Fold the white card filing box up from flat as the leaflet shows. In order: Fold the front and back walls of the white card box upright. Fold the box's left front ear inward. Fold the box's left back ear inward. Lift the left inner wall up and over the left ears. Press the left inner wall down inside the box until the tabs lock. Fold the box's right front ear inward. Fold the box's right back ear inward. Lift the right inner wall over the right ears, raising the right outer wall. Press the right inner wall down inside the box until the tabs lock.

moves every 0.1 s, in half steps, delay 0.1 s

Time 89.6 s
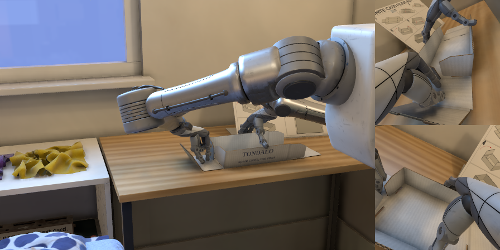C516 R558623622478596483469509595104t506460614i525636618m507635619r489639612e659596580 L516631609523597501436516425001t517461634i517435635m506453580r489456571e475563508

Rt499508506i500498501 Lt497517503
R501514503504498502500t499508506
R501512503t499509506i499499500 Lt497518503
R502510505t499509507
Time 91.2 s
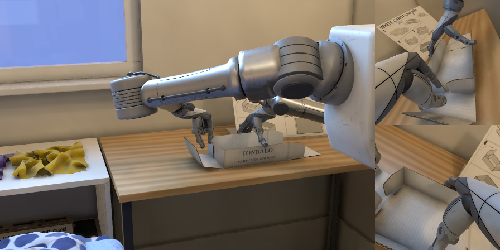C516 R557623624479596482469511594104t506460614i525635619m506634620r489639612e658595581 L518613609523597501436516425009t515469635i517435635m506453580r489456571e472553507

Rt499510507 L466440488515514501500t500501500i500496500
Rt499510507 L453462483520520501500t500503500i500496500
R503508499t499510507 L444484479524522501500t500502500i500498500
Rt499510507m500499500 L441504480524522501500t499504500i499496500
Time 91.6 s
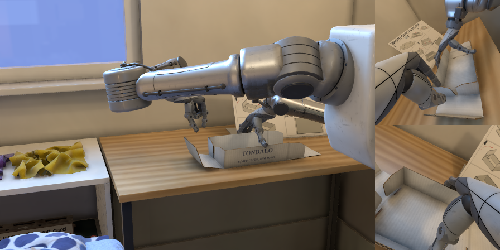C516 R557623624479596482469511594104t506460614i526635619m507634620r489639612e658595581 L509600606523597511428525435011t515468635i517431635m506453580r489456571e468549499

Rt499510507 L443520480524524501500t500502500i500498500
Rt500510507 L447534480525524504500t499504500i499495500
Rt500510507i500499500 L453544481525524504500t500501500i500498500
Rt500510507 L462552486526524502500t499504500i499496500e513544500
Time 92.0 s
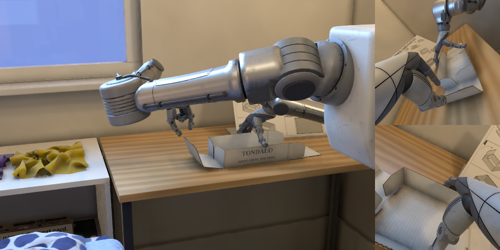C516 R557623624479596482469511594104t506461614i526635619m507633620r489639612e658595581 L497605602525593525418534454016t515472635i516427635m506453580r489456571e469557495

Rt500510507 L472558488526524502500t500501500i500499500
Rt500510507 L482560491525522504500t500504499i500496500
Rt500510507 L491554496521518504500t499506499i500494500
Rt500510507 L497530496510510503500
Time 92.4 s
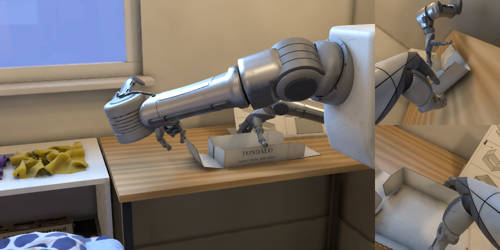C516 R557623624479596482469511594104t506461614i526635618m506634620r489639612e658595581 L491616601529588537412540474019t514474634i517425635m506453580r489456571e472565496

Rt500510507 L501508498
Rt500510507i499500501
Rt500510507 L502498501500500500500i500499500
Rt500510507
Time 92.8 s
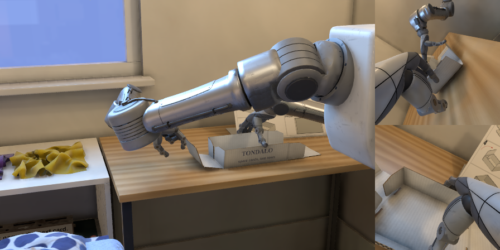C516 R557623624479596482469510594104t506461614i525636618m506634620r489639612e658595581 L491620601530587540411540480028t514480634i517419635m506453580r489456571e473568497

Rt500510507
Rt500510507 L503498499
Rt500510507i500498501m500499501
Rt500510507
Rt500510507 L504498502
Rt500510507
Rt500510507
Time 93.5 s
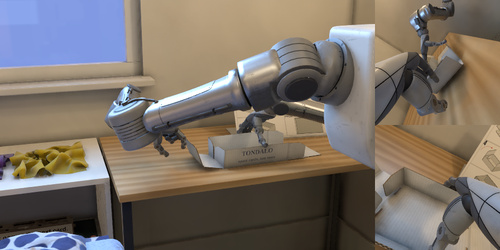C516 R557623624479596483469510594104t506461614i525635619m506634621r489639612e658595581 L491620601530587540411540480028t514480634i517419635m506453580r489456571e473568497

Rt500510507
Rt500509506i500499500
Rt500504503 L504502500498500504500
R503508499t500499500i500501500m500501500 L509508500499498506500
R503506499t500501500m500501499r500501499 L513512502498496508500
Rm501500500r500499501 L513514500498498508500
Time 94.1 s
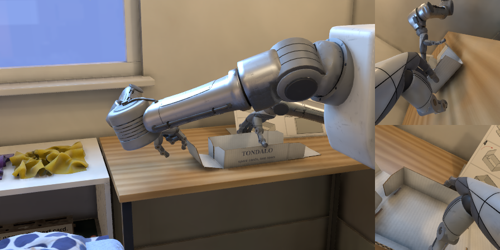C516 R557623624479596483469510594104t506460614i525636618m506634621r489639612e658595581 L491621601528587540410538479028t514480634i517419635m506453580r489456571e473568497

R503504499t499504503i499496502m500498501r500496504 L513514500498498508500
R503502499t499505504i499495502r500492507 L513512502498496508500
R503502499t499505504r500492507 L513512500496496507500
R503502499t499505504i500499501r500496503 L513512500496498507500
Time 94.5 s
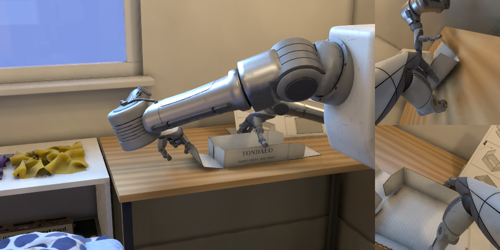C516 R557623624479596483469510594104t506460614i525634619m506633621r489634617e658595581 L494625602521590538408532476028t514480634i517419635m506453580r489456571e473568496

R503502499t499506504m500499500r500500499 L513512502498498508500e499494506
R503500499t499505504i500499500r500498501 L513512502498496508500
Rt499505504i500499500r500499500 L511508501499498506500
Rt499505503
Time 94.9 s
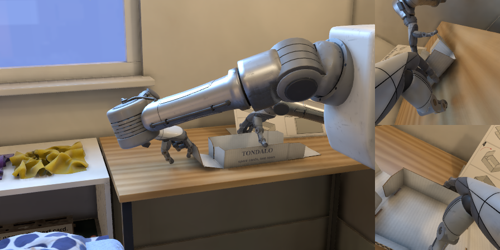C516 R558622624479596483469509595104t506461615i525633620m506632621r489633618e659595581 L496628602515592537407526473028t514480634i517419635m506453580r489456571e472567496

Rt499505503
Rt499504503r500501500
Rt499504503
Rt499504503
Rt499504502r500498501
R503506499t499504502 L506498501
R503512499t499504503 L514496503
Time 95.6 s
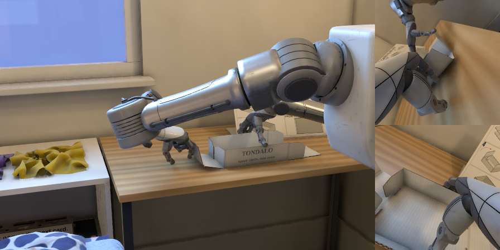C516 R558623624479596483469509595104t506461615i525633620m506632621r489633618e659595581 L496628602515592537407526474028t514480634i517419635m506453580r489456571e472567496

R504514497t499504503r500499500 L521488506499500497500
R504516497t499505503 L527478509501500494500
Rt499505503r500500501 L528472512503502490500
Rt499505504r500501500 L528468512504504488500
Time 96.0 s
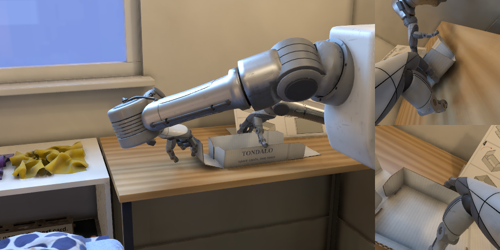C516 R558623624479596483469510594104t506460614i525633619m506633621r489633617e659596581 L500626603517591537408528474028t514480634i517419635m506453580r489456571e473567497

Rt499505504r500499501 L530468512504506487500
Rt499505504r500497501 L534470512505506485500
Rt499505504 L538476514505504485500
Rt499505504r500499501 L540482513504504487500i499499500
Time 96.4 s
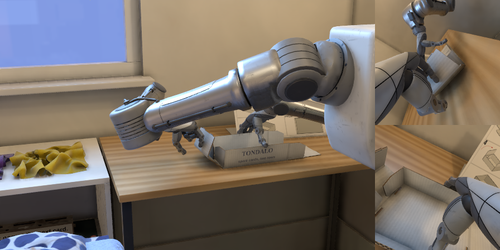C516 R558623624479596482469510594104t506460614i525633619m507633621r489634617e658595581 L507619606527588539410538478027t514480634i517420635m506453580r489456571e474569499

Rt499505504r499500500 L542486514504504487500
Rt499505504 L544490515505506485500e517518524
Rt499505504r500499501 L543496517505506485500
Rt499505504r500499501 L543500517504504487500
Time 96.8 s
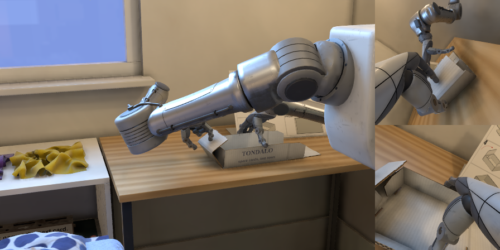C516 R558623624479596482469511594104t506460614i525633619m506633621r489634617e658595581 L516616609538583541414548483027t514480634i516420635m506453580r489456571e477572502

Rt499505504 L541504512505504485500
Rt499505504r500498501 L538502508506506483500i500499501
Rt499505504 L538504505507506481500t500501500
Rt499505504 L535502506506506483500t500495500i501505499m500500499r500500499
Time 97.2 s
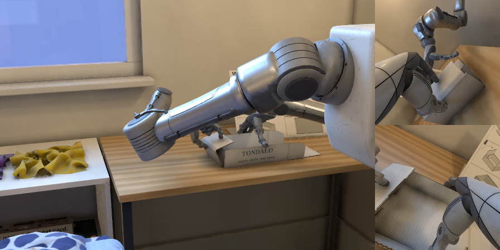C516 R558623624479596482469511594104t506460614i525633619m506633621r489634617e658595581 L525616612549576543420558488029t513481634i516418636m506453580r489456571e481578506

Rt499505504r500499501 L525502504504504487500t501491499i501509498m500500497r500500497
Rt499505504 Lt500498501i500500499m500500499r500500499
Rt499505504 Li499496501m500500502r500500501
Rt499505504 Lm500500502
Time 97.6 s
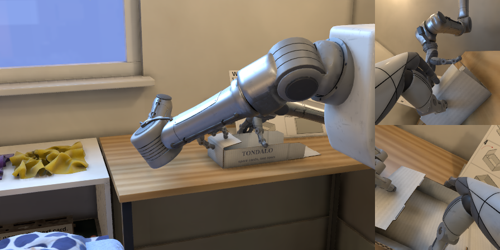C516 R558623624479596482469511594104t506460614i525633619m506633621r489634617e658595581 L529616613557570544425566493026t514480634i517423635m506453578r489456569e485583507

Rt499505504 L504500500
R502512501t499505504 L508502502496498509500
R501512503t499505504i500499501 L512502504491494522500t500497500e479466498
Rt499505504 L514502503489490530500t501497499
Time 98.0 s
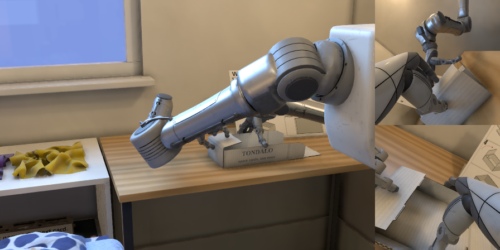C516 R558623624479596482469511594104t506460614i525633619m506632621r489634617e658595581 L529616613555572543423564491030t513482635i516418636m507453580r489456571e484582507

R501512503t499505504 L514502503489490530500t501496499
Rt499505504 L513502502489490530500
Rt499505504 L513502502490490533500t501495499
Rt499505504 L513504502490488533500
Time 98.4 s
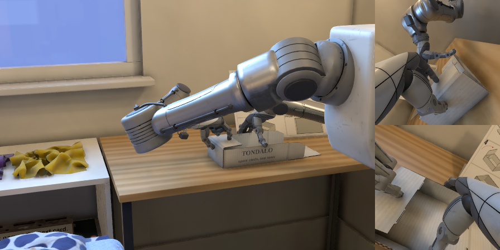C516 R557623624479596482469511594104t506460614i525633620m506632621r489633618e658595581 L531618614531586539411541480030t513482634i516418636m507453580r489456571e477569507

Rt499505504 L511504501489488530500t501494500
Rt499505504 L511504501489490530500i500501499e493450523
Rt499505504 L511504501491490531500
Rt499505504 L510504503490488533500
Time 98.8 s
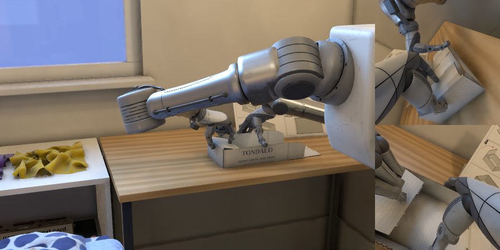C516 R557623624479596482469511594104t506460614i525633620m506632621r489633618e658595581 L532619614511593535406521472029t513481634i516418636m507453580r489456571e476562510

Rt499505504 L510506503488488532500t501494499
Rt499505504 L510506503489490530500
Rt499505504 L510506503491490531500t501496499
Rt499505504 L509506500491488531500t500497500
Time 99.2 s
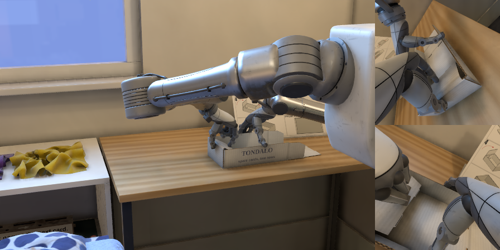C516 R557623624479596482469511594104t506460614i525633620m506632621r489633618e658595581 L532621614483595526407494463028t514480634i516419635m507453580r489456571e478556518

Rt499505504 L508506497491488531500t501486498i501511499m500500498r500500499
R503512499t499505504 L503508495492490530500t502472493i503525494m500500496r500500497
Rt499505504 L501510494491492527500t504459486i505536487
Rt499505504 L503514495493494519500t504460485m500500497r500500497
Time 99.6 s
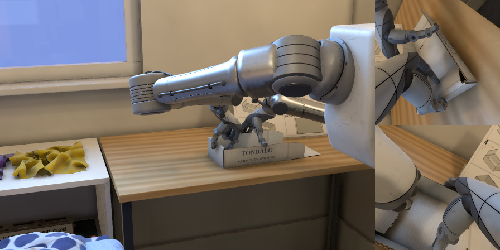C516 R557623624479596482469511594104t506460614i525633620m506632621r489633618e658595581 L531622614464591519413474457019t514476634i517429634m507453578r489456570e481556523

Rt499505504 L504518496t504459483i503517493m500500497r500500497
Rt499505504 L503520495498498504500t504460483i502513496m500500497r500500497
Rt499505504 L498524495t504463485i503516493m500500497r500500497
Rt499505504 L496524496t504462484i503517492m500500497r500499497
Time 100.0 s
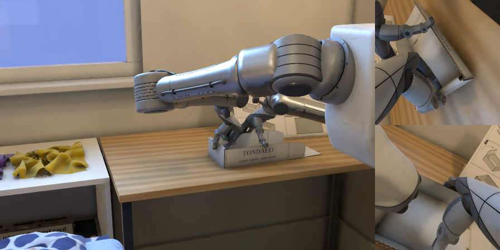C516 R558623624479596482468511594104t506460614i525633620m506632621r489633618e658595581 L531623613455588516417466456005t515470633i519444629m507453573r489456566e482556526

Rt499505504 L491520496t504462484m500500497r500499497
Rt499505504 L487514496498500499500t504462484m500500497r500499497
Rt499505504 L482508496499502497500t504462484m500499498r500499498
Rt499505504 L482508496502504487500t504463484m500499498r500499499
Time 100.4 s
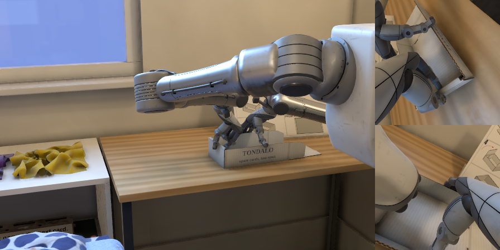C516 R558623624479596482468511594104t506460614i525633620m506632621r489633618e658595581 L530622613456589516417467456004t516468633i520444630m507453570r489455562e482556525

Rt499505504 L487508498508508475500t504464484i503523488m500499499r500499499
Rt499505504 L488510496511510470500t503466485
Rt499505504 L488512496510512467500t503467485
Rt499505504 L490514497511512465500t503468486i504525486
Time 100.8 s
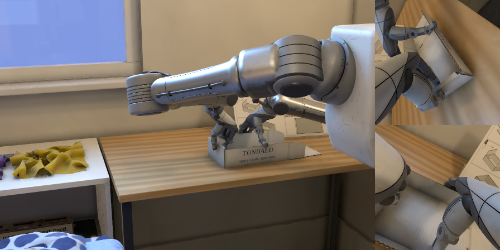C516 R558623624479596482468511594104t506460614i525633620m506632621r489633618e658595581 L529622613472593522410482459000t517462632i519443631m507452568r489454560e478556518

Rt499505504 L490516497511512465500t504467484i504524487
Rt499505504 L490520497511512465500t504467484
Rt499505504r500498501 L491522500511510465500t504468484
Rt499505504 L493522501508506475500t504469485
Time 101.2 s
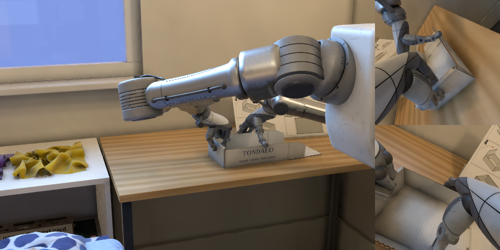C516 R558623624479596482468511594104t506460614i525633620m506632621r489633618e658595581 L528622612498595532406509468000t517460631i519441632m507452568r489454560e475558511

Rt499505503r500499501 Lt503469485
Rt499505504 Lt503470486i505527485
Rt499505504 Lt503471486
Rt499505503r500498501 Lt503471486
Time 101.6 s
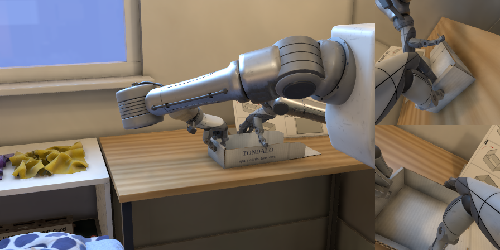C516 R558623624479596482468511594104t506460614i525633620m506632621r489633618e658595581 L528622612509593536407521471000t517458630i518440632m507452568r489454560e475561509

R499512502t499505503 L501522503498500499500t503471486
R499512506t499505503 L502524501499500497500t503471486
R498512508t499505504 L502526501500500496500t503471486
R497512510t499505504 L504528502500502496500t503471486
R500512509t499505504 Lt503471486
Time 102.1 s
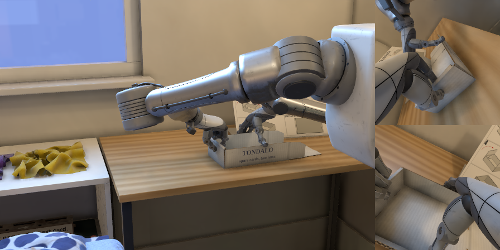C516 R557623625479596482468511594104t506460614i525633620m506632621r489632619e658594581 L528622612511593536407522471000t517458630i518440632m507452568r489454560e475562508

Rt499505504 L504528502499500497500t503471486
R500514504t499505504 L504526502t503471486
Rt499505504 Lt503471486
Rt499505504 Lt503471486
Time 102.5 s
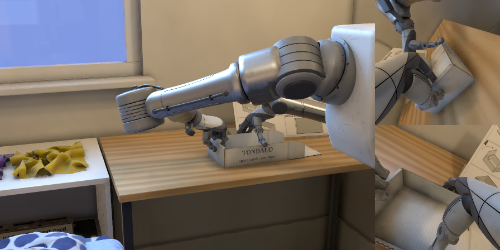C516 R557623626479596482468511594104t506460614i525632620m506632621r489632619e657594581 L528622612513592537407524472000t517458630i518440632m507452568r489454560e475563508

Rt499505504 Lt503471486
R501502503500500500500t499505504 L501502503500500500500t503471486
Rt499505504 Lt503471486
Rt499505503 Lt503470486
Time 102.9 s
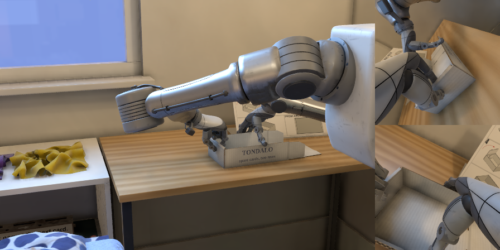C516 R557623626481596480468513594104t506461615i525632620m506632621r489632619e657594582 L527622613513592537407524472000t517458631i518439633m507452568r489454560e475562508

Rt499505503 Lt503470486
Rt499505503 Lt503470486
Rt499505504 Lt503470485
Rt499505503 Lt503470485
R501508498505500503500t499505503 L504512496t503470485
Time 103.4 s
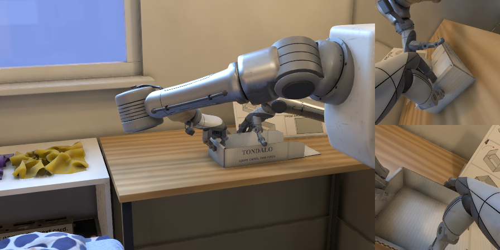C516 R557623626480596481468512594104t506461615i525632620m506632621r489632619e657594582 L527622613513592537407524472000t517458631i518439633m507452568r489454560e475562508

R502518496511500505500t499505503 L505526494t503470485
R502522496512500508500t499505504 L506532492497500501500t503470485
Rt499505504 L505532494496500500500t503471485
R502524501507500504500t499505504 Lt503471485
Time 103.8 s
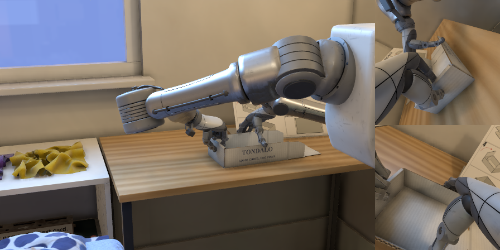C516 R557623626478596483468509594104t506460614i525633620m506632621r488632618e658595581 L528623613512592538407524472000t517458631i518439633m507452568r489454560e475563508

Rt499505504 Lt503471486
Rt499505504 Lt503471486
R502520501t500503502 L507532495t503472486
R502514501t500501500r499500500 L507538499t503472486
R502508501t500499500r499500500 L507544499t503472486
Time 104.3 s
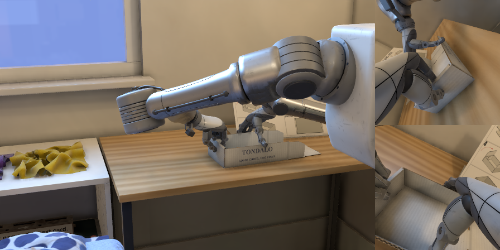C516 R557623626478596483468509594104t506460614i525633620m506632621r489632618e658595581 L527623613513592538407524472000t518457631i518439633m507452568r489454560e475563508

R501504498t500499500r501500500 L507544499t503472486
R502504496t500499500r501500500 L509542500t503472486
R503504495t500500499 L511542501t503473487i506530484
R504504493 L513538500t503473487
